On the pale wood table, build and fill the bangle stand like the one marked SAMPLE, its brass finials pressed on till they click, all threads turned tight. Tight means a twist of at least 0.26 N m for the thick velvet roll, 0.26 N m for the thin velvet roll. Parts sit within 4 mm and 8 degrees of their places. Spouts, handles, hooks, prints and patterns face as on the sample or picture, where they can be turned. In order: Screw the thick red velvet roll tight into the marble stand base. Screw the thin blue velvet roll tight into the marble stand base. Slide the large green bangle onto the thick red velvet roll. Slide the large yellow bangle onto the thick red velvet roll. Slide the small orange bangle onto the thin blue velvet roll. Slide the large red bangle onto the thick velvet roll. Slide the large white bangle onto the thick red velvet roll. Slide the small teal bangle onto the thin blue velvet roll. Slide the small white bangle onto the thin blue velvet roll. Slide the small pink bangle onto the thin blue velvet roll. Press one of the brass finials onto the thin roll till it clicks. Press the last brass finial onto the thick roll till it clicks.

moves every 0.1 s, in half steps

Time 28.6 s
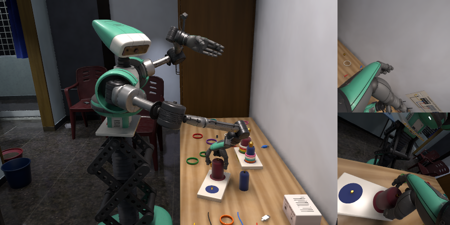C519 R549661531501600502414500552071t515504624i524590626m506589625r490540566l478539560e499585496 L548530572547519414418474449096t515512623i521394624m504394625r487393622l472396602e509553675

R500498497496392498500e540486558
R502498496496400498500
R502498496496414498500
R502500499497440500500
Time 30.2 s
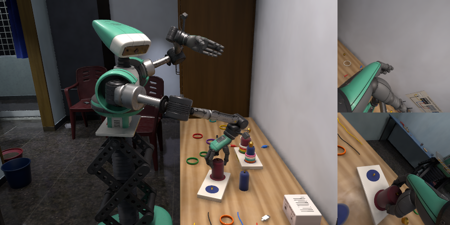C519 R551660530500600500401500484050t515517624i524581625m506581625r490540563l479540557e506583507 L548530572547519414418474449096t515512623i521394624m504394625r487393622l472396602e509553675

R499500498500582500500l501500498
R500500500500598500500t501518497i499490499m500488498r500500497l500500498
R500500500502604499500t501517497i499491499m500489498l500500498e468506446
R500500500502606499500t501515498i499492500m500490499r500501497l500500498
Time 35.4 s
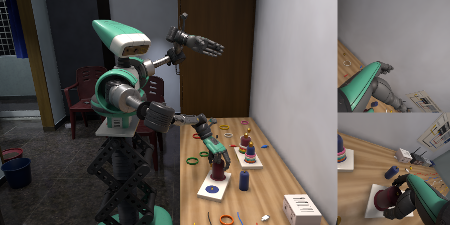C519 R551660530501600499578499437071t515504625i523589625m506589625r490540566l478539559e485582480 L548530572547519414418474450096t515512623i521394624m504394625r487393622l472396602e509553676

R500498497502390499500e425478448
R502498499502392499500
R500498500502398499500
R500500497501414502500e470476483
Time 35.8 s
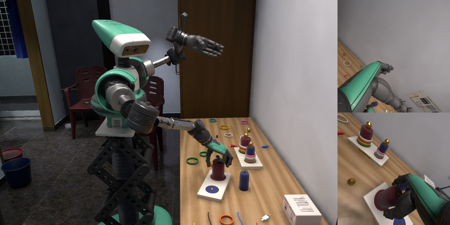C519 R551660530501600499599499510071t515504625i523589625m506589625r490540566l479539559e472578471 L548530572547519414418474450096t515512623i521394624m504394625r487393622l472396602e509553676

R503498497503430500500
R503498497502438499500e503472500
R503498497500442500500
R503498497500446500500e508492504
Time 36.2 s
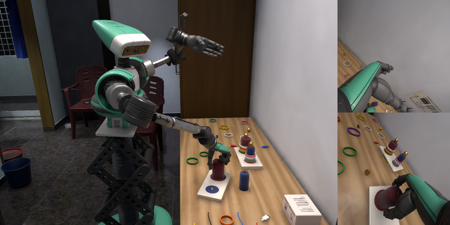C519 R551660530501600499583500555071t515504625i523589625m506589625r490540566l479539559e472572471 L548530572547519414418474449096t515512623i521394624m504394625r487393622l472396602e509553675

R502498499500448500500
R500500500500446500500e501532502
R501498502500440500500e507540505
R497502500500426500500
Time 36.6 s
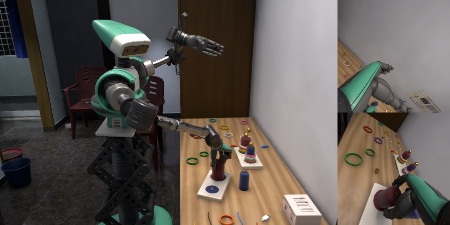C519 R551660529501600499556500583071t515504625i523589625m506589625r490540566l479539559e473577472 L548530572547519414418474449096t515512623i521394624m504394625r487393622l472396602e509553675

R500500503500412500500
R501498504500400500500
R500498503501392502500
R498500501500390500500
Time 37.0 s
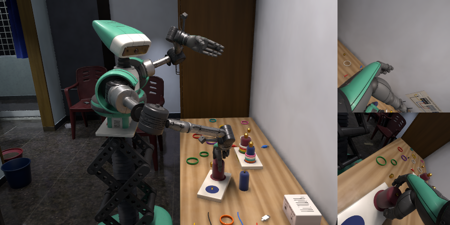C519 R551660530501600500489500599071t515504625i523589625m506589625r490540566l479539559e484583479 L548530572547519414418474449096t515512623i521394624m504394625r487393622l472396602e509553675

R500500500500390500500
R500500500497388500500e575504581
R501500502497388500500
R502498499497388500500e557488578
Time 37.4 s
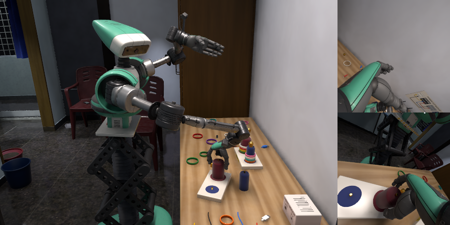C519 R551660530501600502421500561071t515504625i523589625m506589625r490540566l479539559e498585495 L548530572547519414418474449096t515512623i521394624m504394625r487393622l472396602e509553675

R499500498497390500500
R502498499496402498500
R500500497494420499500e517486533
R502498496496452498500
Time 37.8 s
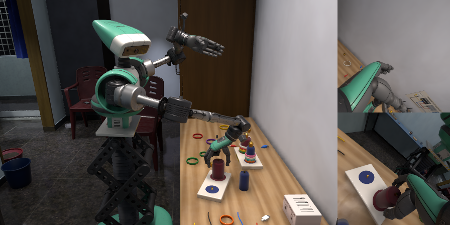C519 R551661530501600501400501496071t515504625i523589625m506589625r490540566l479539559e505583505 L548530572547519414418474449096t515512623i521394624m504394625r487393622l472396602e509553675

R500498497497482500500
hold
hold
R504502499500500500500t500502500i500498500m500498500
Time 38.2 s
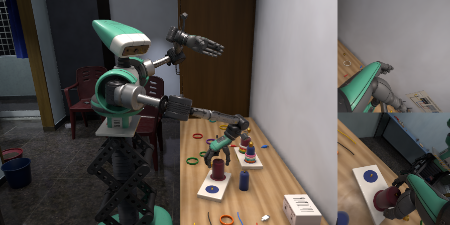C519 R551660530501600500401501488071t515504625i523589625m506589625r490540566l479539559e505582506 L548530572547519414418474449096t515512623i521394624m504394625r487393622l472396602e509553675

R504502499t500507500i500493500m500492500
Rt500511500i500489500m500489500
R502500499t500505500i500498500m500498500
Rt499500500i500499500m500499500
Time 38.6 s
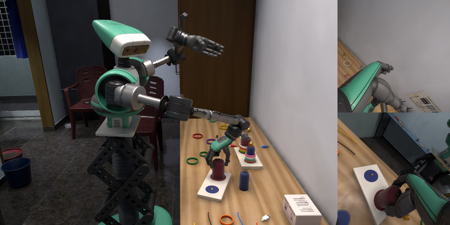C519 R551661530500600500401500488055t516512625i523582626m506581626r490540566l479539559e506583507 L548530572547519414418474449096t515512623i521394624m504394625r487393622l472396602e509553675

R502500499500504500500t499503500
R500500500500528500500i501500500m500499500
R500500500500556500500t500504500i500501500
R500500500500582500500t501503500i500497500m500497500e480506467
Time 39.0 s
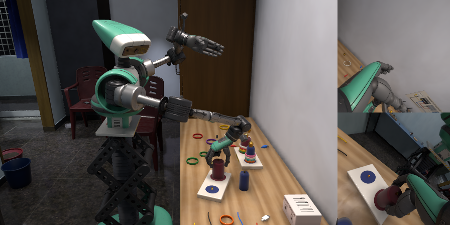C519 R551661530500600500400500508054t515514625i524583626m506583626r490540566l479539559e505584505 L548530572547519414418474449096t515512623i521394624m504394625r487393622l472396602e509553675

R499500498502600499500t501511498i499493499m500493498r500500498l500500498
R499500498502606499500t502519497i499489499m500489498r500500497
R499498498502608499500t502519496l501500497e447498424
R499498498502608499500t502521496i499488499m500488498r500500497
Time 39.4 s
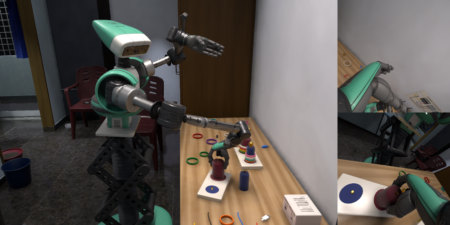C519 R552661530501600500432501573050t515516624i524581625m506580625r490540564l479539557e497585492 L548530572547519414418474450096t515512623i521394624m504394625r487393622l472396602e509553675

R500498500502608499500t501519497i499489499m500489498r500500497l501500498
R500498500502608499500t501517497i499490499m500490498r500500497l500500498e424486428
R500500500502608499500t501515498i499492500m500492499r500500497l500500498
R500500500502606499500t501512499i499493500m499493499r500500497l500500498
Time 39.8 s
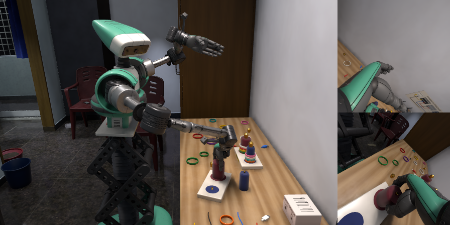C519 R552661529501600499504501600050t515516624i524580625m507580625r491540560l479540555e482582478 L548530572547519414418474450096t515512623i521394624m504394625r487393622l472396602e509553676

R499500498502602499500t501510499i499495500m499494499l500500498e443468459
R500500500502586499500t500509499m500495499r500501498l500501498
R500500500502568499500t500508499i500496499m500496499l500501498
R500500500502556499500
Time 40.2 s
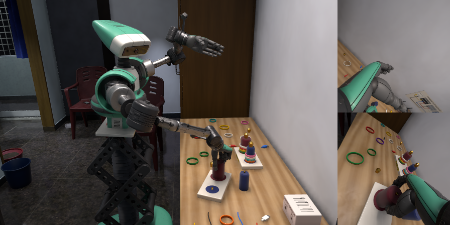C519 R552661529501600499562500579050t515515624i524580626m506579625r491540558l479540552e473576471 L548530572547519414418474449096t515512623i521394624m504394625r487393622l472396602e509553675

R500500500500554500500t500510499r499501499l500501499e495476497
R498500501501554502500t501512499i499495500m500495499
R500500503500554500500t501514498i499494500m500494499r499501499
R501500502500556500500t502514498r500501499
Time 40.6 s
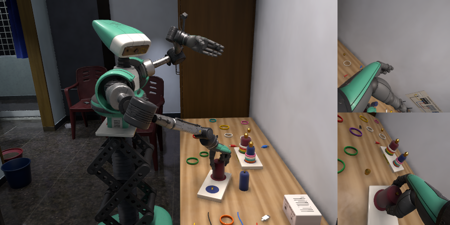C519 R551661529501600500587499550050t514515624i524580625m506580625r490541557l478541551e471574471 L548530572547519414418474450096t515512623i521394624m504394625r487393622l472396602e509553675

R500500500500560500500t503513499r500502499
R502500499500576500500t503512499
R503500500500594500500e533518517
R503500500499604498500t501511499i499495500
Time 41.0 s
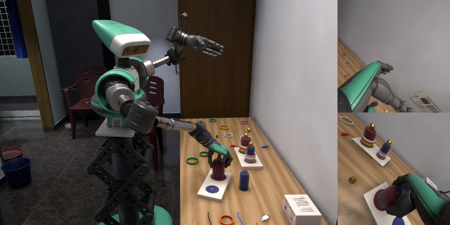C519 R551661529500600500600500498050t515515625i524580626m506579625r490543556l478541551e473578472 L548530572547519414418474449096t515512623i521394624m504394625r487393622l472396602e509553675

R503500500499608498500t501510499m500495499
R503500500500610500500e573522553
R500500500500610500500i500496499
R500500500498610501500m500496499
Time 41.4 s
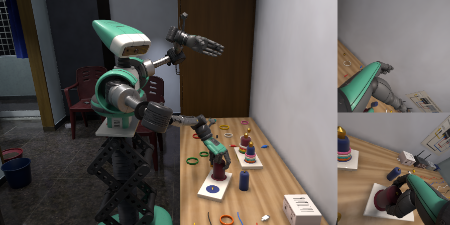C519 R552661530502600501570499429050t514514625i524580626m506579625r490543556l478541551e487582482 L548530572547519414418474449096t515512623i521394624m504394625r487393622l472396602e509553675

R498500501498608501500e561528567
R498500501498596501500t502512498m500495499
R497500500500580503500
R497500500500548503500t502513498i499495500m500494499
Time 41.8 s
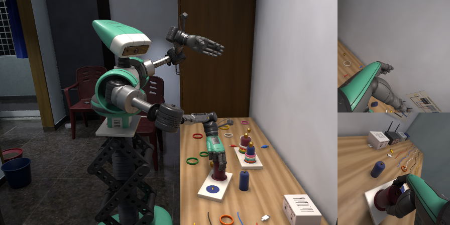C519 R552661530502600501509500400050t515515624i524580625m506579625r490543556l478541551e496588493 L548530572547519414418474449096t515512623i521394624m504394625r487393622l472396602e509553675

R497500500500518503500i499494500
Rt501512499
hold
Rt500509499i500496499m500496499
R499498498t500504500i500499500m500499500
Rt500499500i500501500m500501500
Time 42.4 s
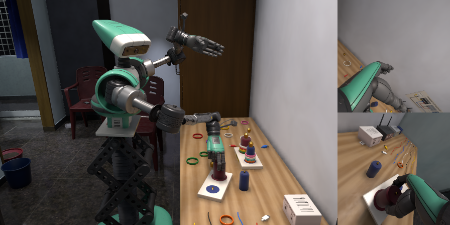C519 R552661530501600500501500400052t516513624i524581625m506580625r490543556l478541551e497589494 L548530572547519414418474449096t515512623i521394624m504394625r487393622l472396602e509553675

Ri500501500m500501500
Rt500499500i500502500m500502500
R500498500t500498500i500503500m500503500
R500498500500498500500t500495500i500505500m500505500r500500501l500500501
R500498500500476500500t499491500i500508500m500508500r500497503
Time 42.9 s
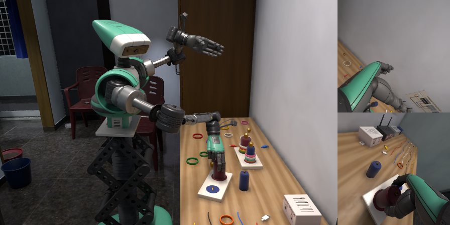C519 R552661530501600500504500400060t516510625i524585625m507584625r490543557l478541552e497589494 L548530572547519414418474449096t515512623i521394624m504394625r487393622l472396602e509553675

R500500500500446500500t499493500i500506500r500498506l500498505e483482473
R500500500499418498500r500499504l500499503
R499498498499402498500r500500503
R497498500500394500500r500500502l501498503e443470438
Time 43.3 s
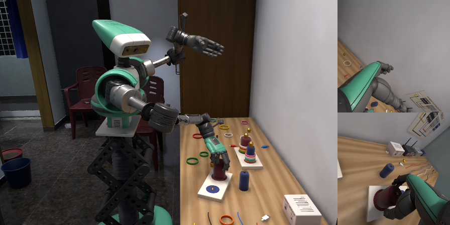C519 R552661529501600500560499420071t515504625i524590625m507589625r490541562l478540555e491585486 L548530572547519414418474450096t515512623i521394624m504394625r487393622l472396602e509553676

R500498500500390500500l501498503
R500500500500390500500r500500502
R499500498500390500500r500500502l500500502e431474451
R499498498500392500500r500500502
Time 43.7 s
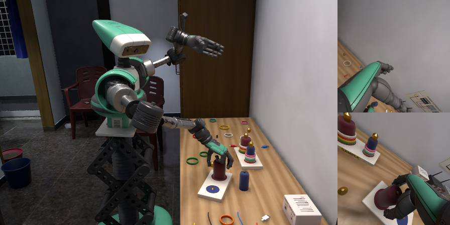C519 R552661529501600499599499488071t515504624i524590625m507589625r490541564l479538558e477579474 L548530572547519414418474450096t515512623i521394624m504394625r487393622l472396602e509553675

R500498500502396499500r500500502
R502498499502414499500l500501501e476474486
R502498499502434499500
R502496499503446500500
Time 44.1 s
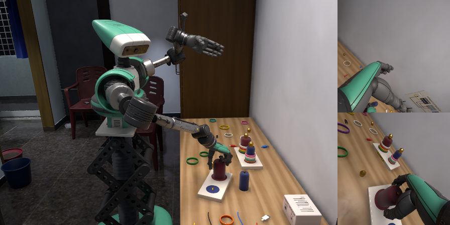C519 R551661530501600499590499544071t515504624i524590625m507589625r490541566l478539560e471574471 L548530572547519414418474449096t515512623i521394624m504394625r487393622l472396602e509553675

R502500499501448502500
R504498499500448500500
R502500499499448498500e504512502
R500498500500448500500e501536502
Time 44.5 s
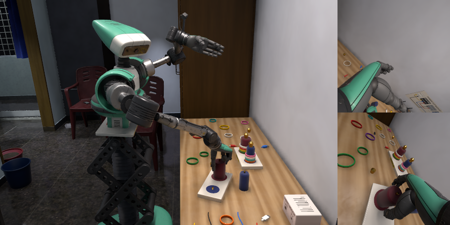C519 R552661529501600499567500574071t515504624i524590625m507589625r490541566l478539560e473573472 L548530572547519414418474449096t515512623i521394624m504394625r487393622l472396602e509553675

R498500501500448500500
R498498501500436500500e513540510
R498500501500414500500
R498500501501398502500
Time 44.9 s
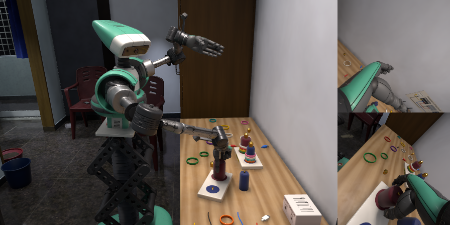C519 R551661529501600500521500598071t515504624i524590625m507589625r490541566l478539560e477581474 L548530572547519414418474449096t515512623i521394624m504394625r487393622l472396602e509553675

R503498503500392500500
R500500503500390500500e578514565
R500500503500390500500
R500498500497390500500
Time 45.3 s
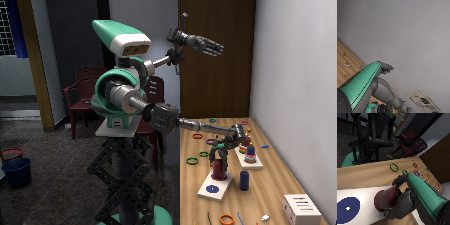C519 R551661530501600502445499584071t515504624i524590625m507589625r490541566l478539560e491585486 L548530572547519414418474449096t515512623i521394624m504394625r487393622l472396602e509553675

R500500500497390500500e565500581
R502498499497390500500
R502498499496390498500e548486570
R500500497494396499500
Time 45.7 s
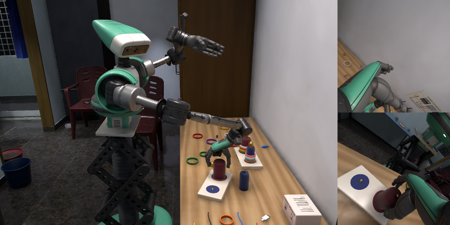C519 R551661530501600502402500520071t515504624i524590625m507589625r490541566l478539560e503585502 L548530572547519414418474449096t515512623i521394624m504394625r487393622l472396602e509553675

R502496496494410499500
R500498497497436500500
R502498499497468500500
hold
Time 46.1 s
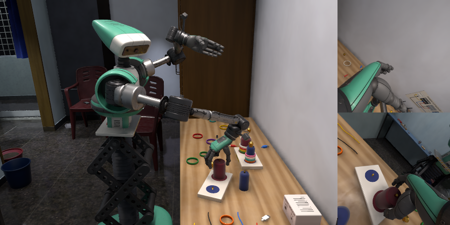C519 R551661530500600501402500482071t515504624i524590625m507589625r490541566l478539560e506583507 L548530572547519414418474449096t515512623i521394624m504394625r487393622l472396602e509553675

hold
hold
R506500498t500505500i499495500m500495500
R509500498t500510500i499490500m500489500
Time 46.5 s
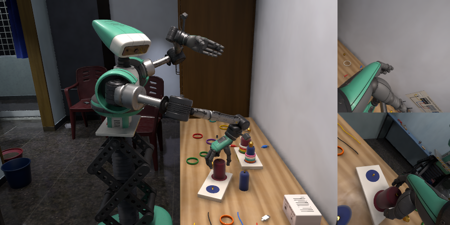C519 R552661530500600500402500483066t515506625i524587625m507587625r490541566l478539560e506583507 L548530572547519414418474449096t515512623i521394624m504394625r487393622l472396602e509553676

R507500499t500511500i500488500m500488500
Rt500510500i500495500m500495500
Rt500503500i500501500m500500499
Rt500506500i500497500m500496499
Rt502521496i499487498m499487497r500500498l501500498
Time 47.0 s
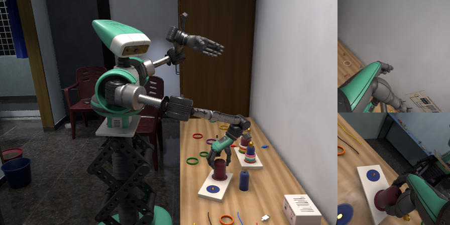C519 R553661530500600500402500483052t515514625i524580626m506581625r490541566l478539560e506584508 L548530572547519414418474449096t515512623i521394624m504394625r487393622l472396602e509553676

Rt503536490i498479497m499479495r500500497
R499504498t504540488i498479496m499478494l501500497
R499510498500502500500t503538488i498479496m500478494r500500497
R500510500500518500500t503534491i498481497m500481495r500500497l501500497e497502500
R500510500500536500500t502529493i498484497m500484496e496504495
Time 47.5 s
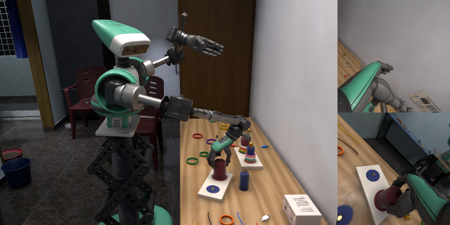C519 R553661530500600500401501487048t515515624i524578625m506578625r490540562l479539556e506584508 L548530573547519414418474450096t515512623i521394624m504394625r487393622l472396602e509553676

R500510500502552499500t502523495i498487498m500487497r500500497l500500498e493508485
R500510500502560499500t501518497i499490499m501489498l500500498e489510478
R500510500500556500500t501514498i499492499m501491499r500501497l500500498
R502510499500546500500t500513498i499493499m500492499l500501498
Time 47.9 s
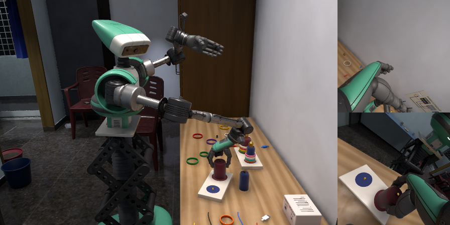C519 R553661530501600500403501525049t515514624i524578625m506579625r490540559l479539553e504585505 L548530572547519414418474450096t515512623i521394624m504394625r487393622l472396602e509553675

R502510499500528500500m500492499r500501498
R502510499500512500500t501517498i499491499m500490498r499501498l500501499
Rt502523496i498488498m500487497l500501499
Rt502525495i498487498m500486497r499501499
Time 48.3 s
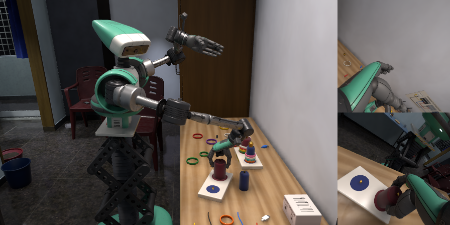C519 R553661530500600500407500537049t514515624i524578625m506579625r490542556l478541552e503585503 L548530572547519414418474449096t515512623i521394624m504394625r487393622l472396602e509553675

R500508500502504499500r500501499l500501499
R502508499502518499500
R502510499500534500500t502524496
R502510499500552500500r500501500
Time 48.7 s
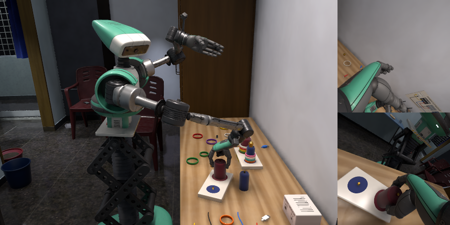C519 R553661530501600500412501548049t515515624i524578625m506578625r490542556l478542551e502586501 L548530572547519414418474450096t515512623i521394624m504394625r487393622l472396602e509553675

R499510498500562500500e473500458
R500512497500558500500t502523496i498488498m500487497e472498461
R500512497500546500500t502522496m500488497
R500512497500528500500i498489499
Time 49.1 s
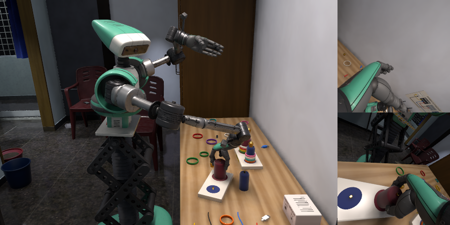C519 R553661530501600500437501578049t515514624i524578625m506578625r490543556l478542551e497585493 L548530572547519414418474450096t515512623i521394624m504394625r487393622l472396602e509553676

hold
hold
R500512497500518500500t502523496i499488498
R500512497500536500500
